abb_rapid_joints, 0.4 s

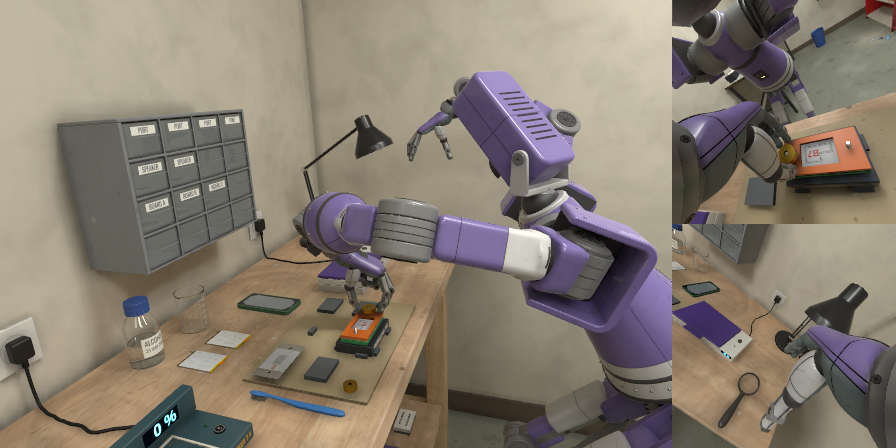R joints 64 126 -1 99 125 -78 6, 377 -423 312, 0 0 -100, 100 0 0, 96, tips 15 -12 123, 21 106 124, 4 106 125, -13 107 122. L joints 147 30 -115 82 143 -99 -118, 464 129 67, 0 1 -100, 96 27 0, 34, tips 14 -22 124, 24 -71 125, 6 -71 125, -10 -41 58. Torso joints 314. Base. Camera 248 986 497, 30 -92 -26, -96 -29 -8
T_ROB_R: MoveAbsJ [64.5,125.8,-1.3,98.6,124.8,-77.7,6.4], vmax, fine, tool0;
T_ROB_R: g_MoveTo 96.0;
T_ROB_R: Set_thumb [14.9,-12.0,123.1];
T_ROB_R: Set_index [21.1,105.6,124.2];
T_ROB_R: Set_middle [3.9,106.3,125.3];
T_ROB_R: Set_ring [-12.6,106.7,121.6];
T_ROB_L: MoveAbsJ [146.6,30.4,-114.8,82.5,143.4,-99.0,-118.5], vmax, fine, tool0;
T_ROB_L: g_MoveTo 34.3;
T_ROB_L: Set_thumb [14.3,-21.8,124.4];
T_ROB_L: Set_index [24.2,-71.4,125.5];
T_ROB_L: Set_middle [6.4,-70.8,124.6];
T_ROB_L: Set_ring [-9.9,-41.2,58.2];
Set_torso [314.4];
Set_base [0.0,0.0,0.0];

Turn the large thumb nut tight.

T_ROB_R: MoveAbsJ [64.4,125.9,-1.1,98.3,124.9,-77.9,6.2], vmax, fine, tool0;
T_ROB_L: MoveAbsJ [147.0,48.5,-110.5,98.1,139.8,-72.0,-73.2], vmax, fine, tool0;
T_ROB_L: g_MoveTo 35.3;
T_ROB_L: Set_thumb [14.4,-21.5,124.4];
T_ROB_L: Set_index [24.1,-71.5,125.5];
T_ROB_L: Set_middle [6.3,-71.4,125.1];
T_ROB_L: Set_ring [-9.9,-40.0,65.3];
Set_torso [313.5];
Set_base [0.0,0.2,0.0];
